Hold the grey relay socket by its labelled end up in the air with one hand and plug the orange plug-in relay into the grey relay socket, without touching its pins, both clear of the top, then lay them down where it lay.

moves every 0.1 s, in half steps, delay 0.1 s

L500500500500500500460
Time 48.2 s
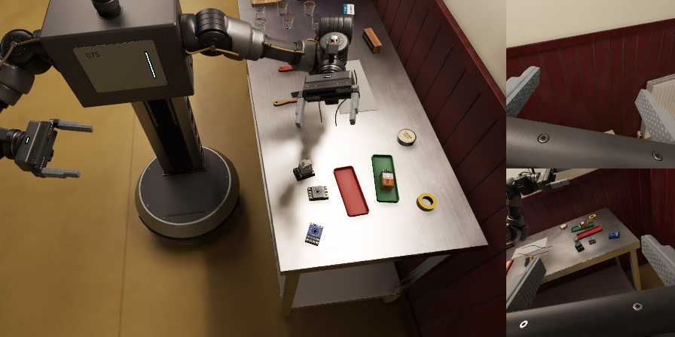C558 R399669371599515496495507400110e286700383 L536661380480507402408532521110e553706481

L509502496503500501460
L525508491505498502460
L551518481514496502462
L575530473523494503500
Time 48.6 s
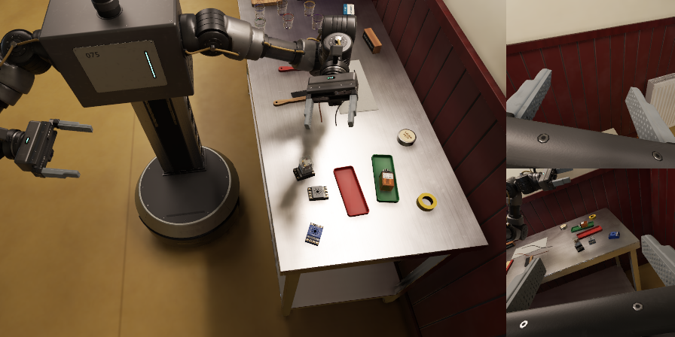C558 R399669371599515496495507400110e286700383 L539661379481509402407531521086e554705481

L597540467536492506500
L613550469547488507500
L619558472554486508500
L620564479560484510500
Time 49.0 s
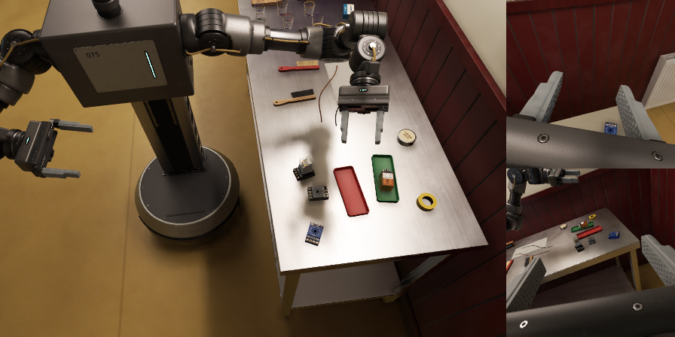C558 R400669371599515496495507400110e287700383 L557669373485530406405523523062e559690480

L621570487561484510500
L619574497561484508500
L615580507553484507500
L610584516547486507500
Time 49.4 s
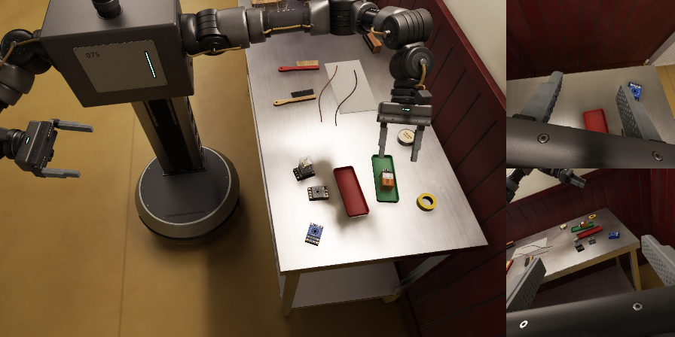C558 R400669371599515496495507400110e287700383 L581683369489565425402507520062e561658473

L597590531535490504500
L582596546520494500500
L558600566508496499500
L534598581
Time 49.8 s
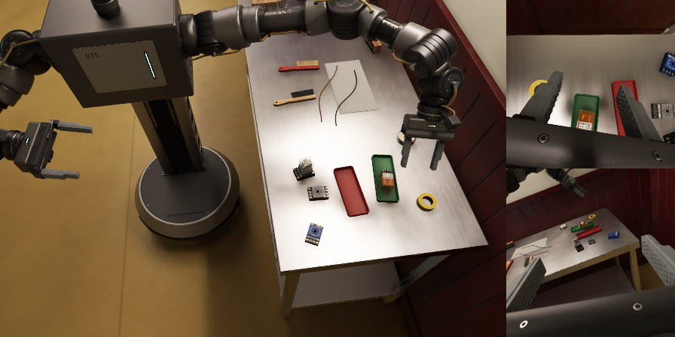C558 R399669371599515496495508400110e287700383 L602704376492582443401500514062e558645457

L507592589
L483584589
L468576574
L463568554e495620562
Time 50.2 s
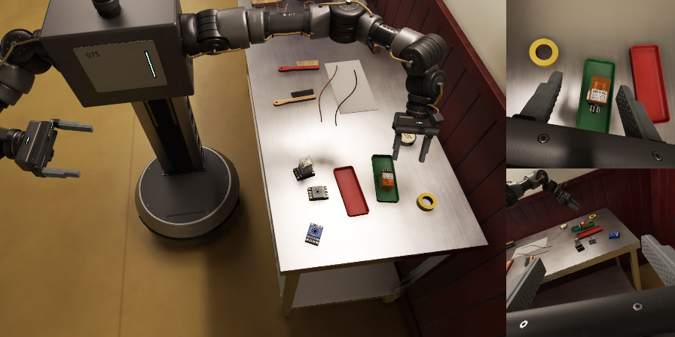C558 R400669372599515497495507400110e287700383 L603722394493582443401501513062e562661472

L473554532
L485540516
L491520500e501506506
L495510498e499494507
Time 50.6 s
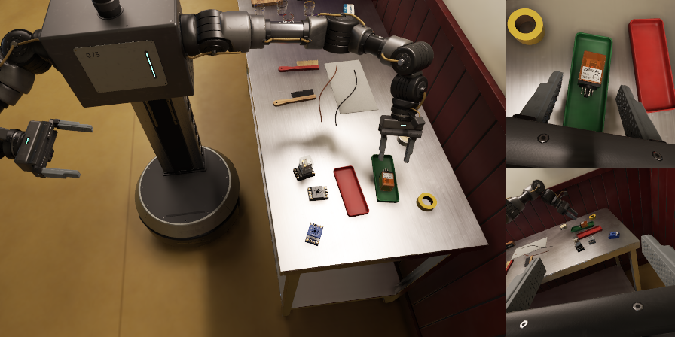C558 R400669371599515496495507400110e286700383 L599731399493582443401501514062e561679480

Le503494501
hold
hold
L500500500
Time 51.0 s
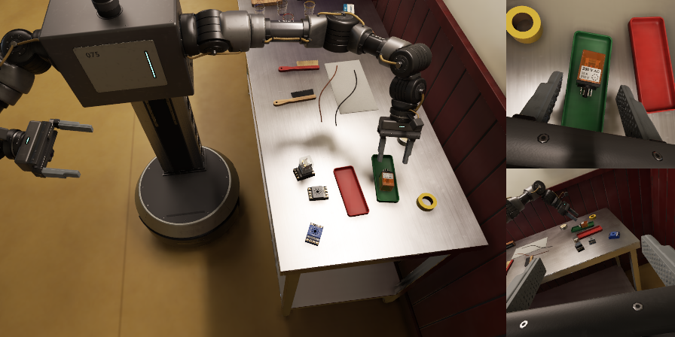C558 R400669371599515497495507400110e287700383 L598733399493582443401500513062e561679481

L500502500500500500492
L500512496
L498524490
L496542482
L496552477498500501500
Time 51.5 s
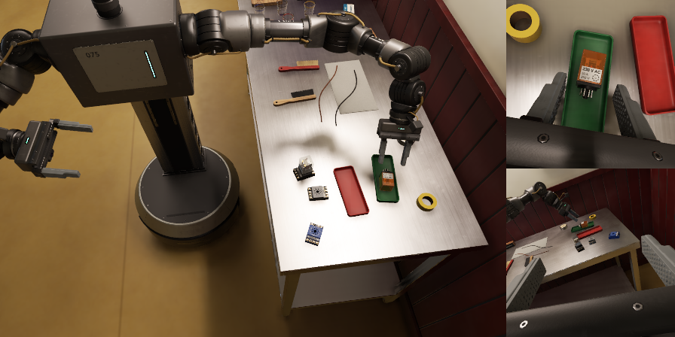C558 R399669371599515496495507400110e287700383 L598735398492582443401500513054e561679481

L496550477
L496540482
L497528488500500500500
L499518494
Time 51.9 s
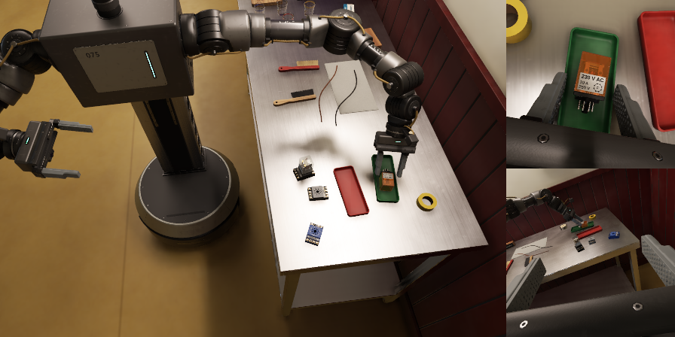C558 R400669371599515496495507400110e286700383 L597745394492582443401500514054e561677479

L499508498
hold
L500500500
L500500500500500500460
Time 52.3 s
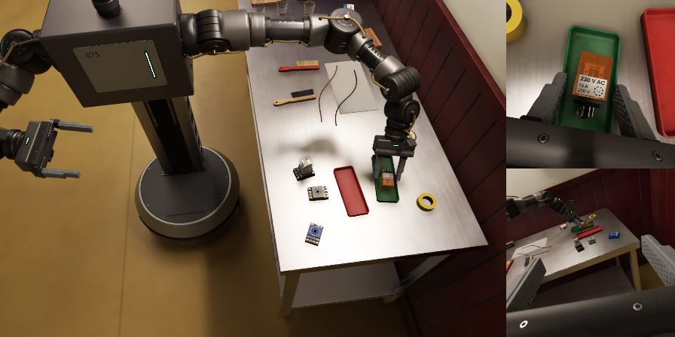C558 R400669371599515496495507400110e287700383 L597747393492582443401500514054e561676478

L500500500500500500460
L500500500500500500460
hold
L500498500500500500461
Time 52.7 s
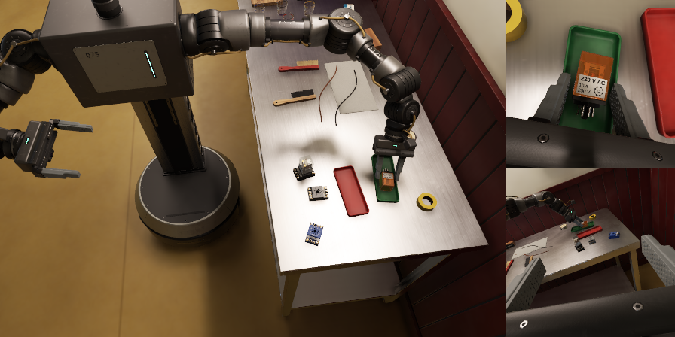C558 R400669371599515496495507400110e287700383 L597747393492582443401499514038e561676478

hold
hold
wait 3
R508502499 L499482498
R521506497 L498460496
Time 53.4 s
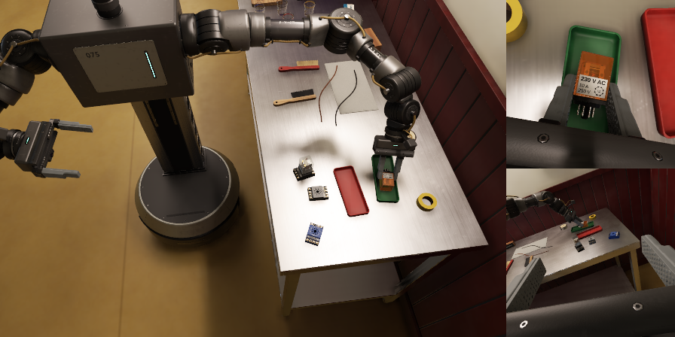C558 R400669371599515496495507400110e287700383 L597747393492582443401499514034e561676478

R540514495500498500500 L495432485499504503500
R557518494499496498500 L486410469495510504500
R573526496499494498500 L462402445492522510500
R585532499499494498460 L434410431487530515500
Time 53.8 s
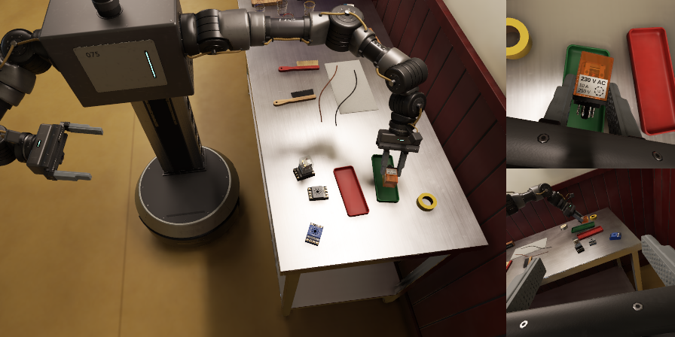C558 R407671371599515498497507400110e294702380 L596735390489581442401498516034e562671476

R593536502498494496460 L405426431484538518500
R595538507498494496460 L381440442479544522500
R595538512498492496468 L366452462478550525500
R593540517499492498500 L360458476477552528500
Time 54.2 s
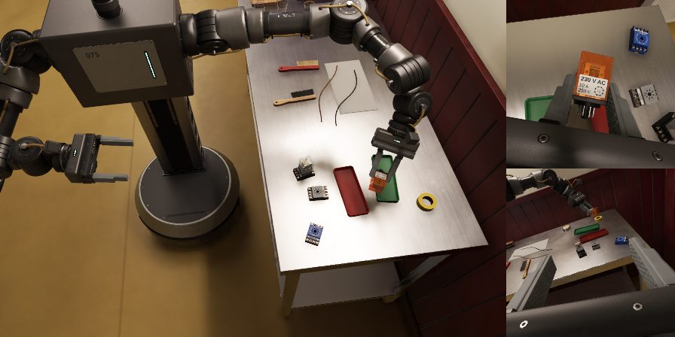C558 R423677370599513502501506400084e311709376 L582721378469574440407491537034e561659469

R592544520499494498500 L353462490476554529500e500510496
R591544522499496498500 L351466501476554529500e498514496
R589544528497498499500 L353470514476554529500e498518496
R587544533 L352472523476556529500
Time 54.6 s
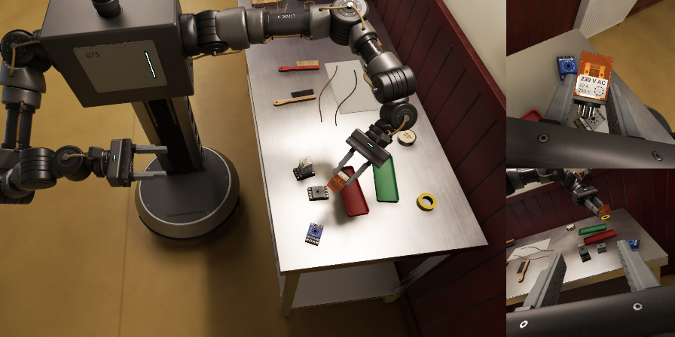C558 R445687374599512508507506400059e328717376 L550712374433554449433484572034e561660468

R582544535 L358474531477552528500
R581544538 L358476536479550527500
R574536537 L363480538480544524500
R565530532 L371484541483540521500
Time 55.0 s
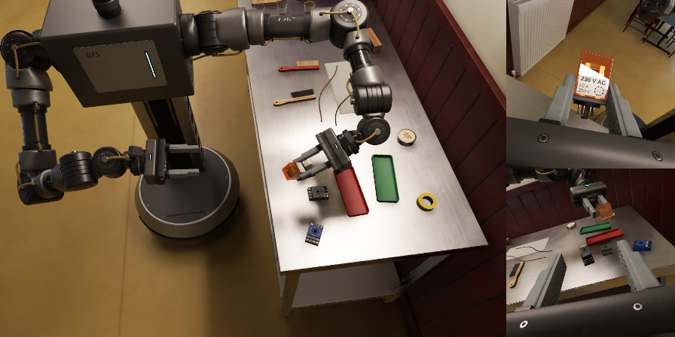C558 R462696381599512508508504400059e343724380 L521707379410533472466487593034e561661465

R555520524 L391486536488530517500
R546514514 L412490529491522513500e498492481
R534506507 L436496518493512508500e497490484
R524504505 L457500511495508504500
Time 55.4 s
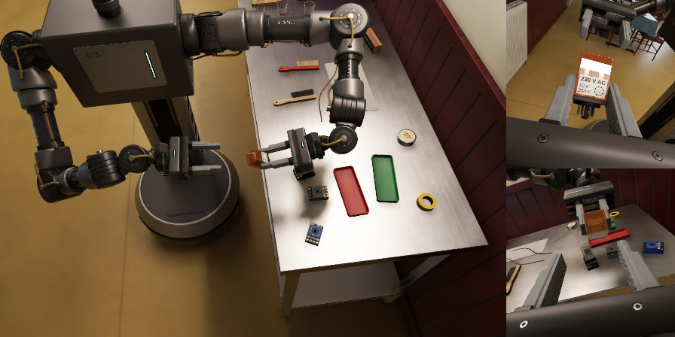C558 R474700386599512508507505400059e354727384 L498704386403521491490493599034e561661461

R512500501 L477502504
L492500501
hold
hold
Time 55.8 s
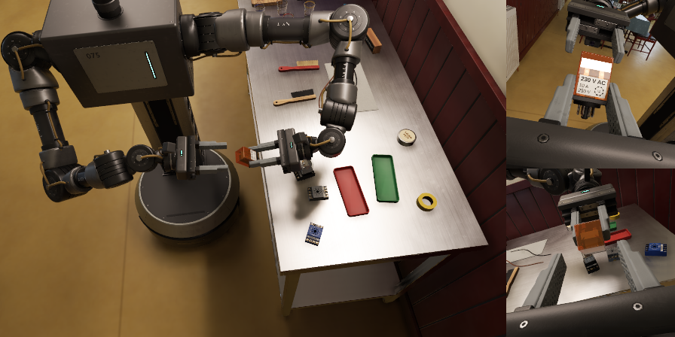C558 R478701386599512508507505400059e357727384 L492704387402519494493495600034e560660459

hold
hold
R509500500502500499495
R519502503
R535502504
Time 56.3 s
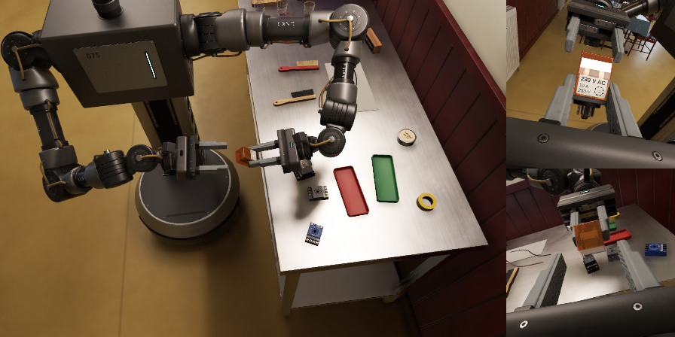C558 R478701386599511508507505400058e357727384 L492704388402519494493495600034e561660459

R544504504499500498500
R544502504
R537504505
R525500502
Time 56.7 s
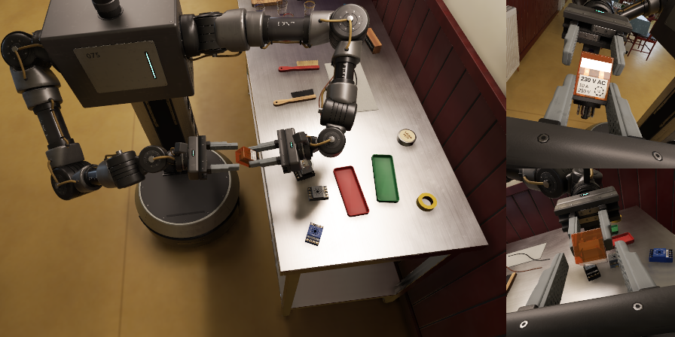C558 R486702387599511508508505400054e364726386 L492704388402519494493495600034e561660459

R514500502
R504500500
hold
hold
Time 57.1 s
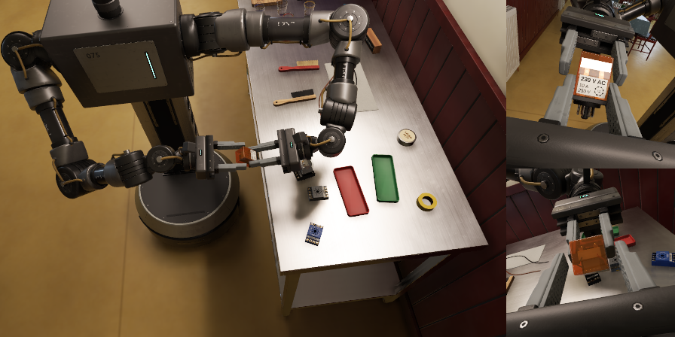C558 R490702387599510508507505400054e367726387 L492704388402519494493495600034e561660459

R500500500502500499460
R500500500502500499460
R500500500500500500460
R498498501499500498461
Re500502504
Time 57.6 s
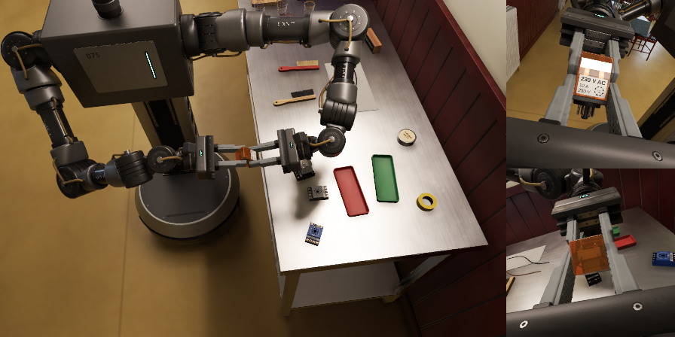C558 R490702387599510508507506400035e367726387 L492704388402519494493495600034e561660459

R498498501500500500500 L498498501501500502500
hold
L500500500
hold
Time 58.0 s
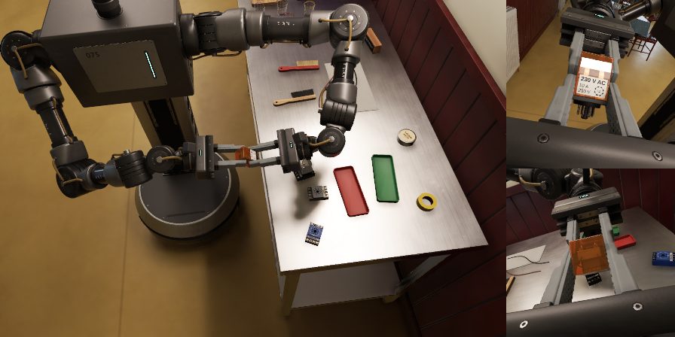C558 R490702387599510508507506400034e367726387 L492704388402518494493495600034e561660459

hold
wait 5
L500500500500500500532
hold
hold
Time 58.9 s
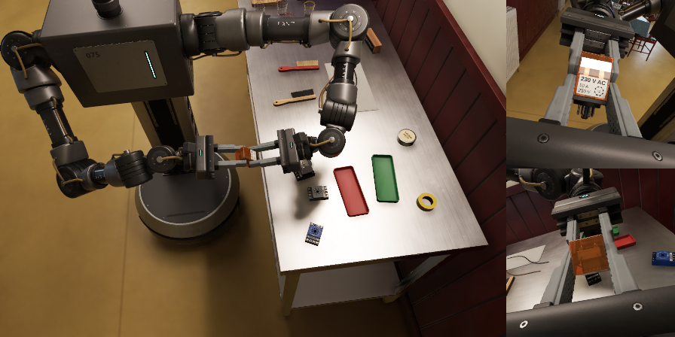C558 R490702387599510508507505400034e367726387 L492704387402518494493495600035e561660459

hold
hold
hold
L507498501
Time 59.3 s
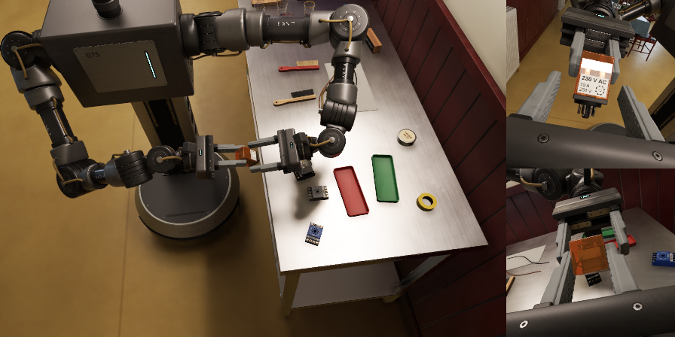C558 R490702387599510508507505400034e367726387 L492704387402518494493495600066e560660459

L521494504
L548492505500500496500
L577494505500500489500
R492498501 L601506500500502476500
